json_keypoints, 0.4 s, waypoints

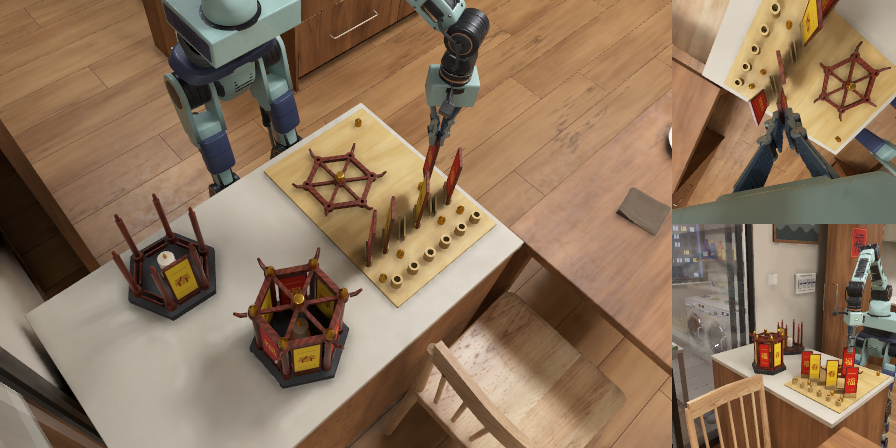R 601 142 235, 1 0 -100, -66 -75 -1, 6. Base. Camera 1043 -599 1190, -37 37 -85, 66 75 4
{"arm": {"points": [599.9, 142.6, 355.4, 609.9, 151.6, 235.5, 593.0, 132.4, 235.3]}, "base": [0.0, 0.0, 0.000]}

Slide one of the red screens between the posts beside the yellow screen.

{"arm": {"points": [567.8, 95.7, 383.6, 574.1, 104.0, 263.6, 562.0, 88.1, 263.6]}, "base": [0.1, -0.2, 0.000]}
